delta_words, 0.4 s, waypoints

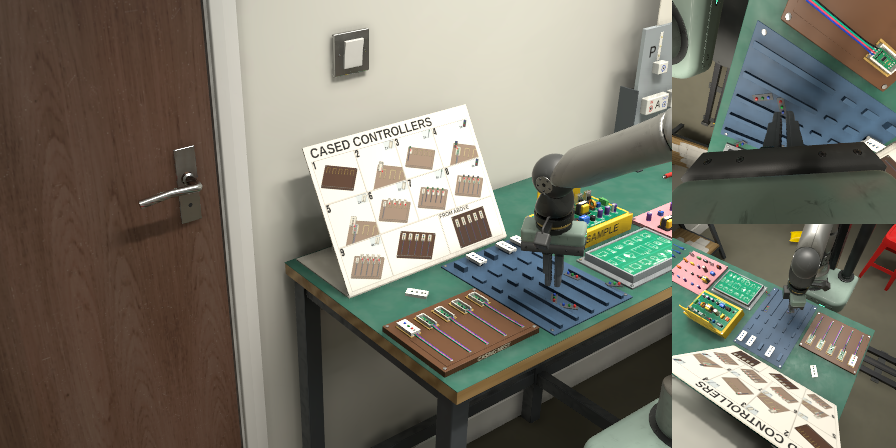R 391 811 1361, 11 99 10, -93 6 36, 6. Camera 857, -1 45 89, 100 2 0

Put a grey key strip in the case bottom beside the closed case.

R right 6 down 8 tipnear 6 ccw 5 tipleft 6 open 2
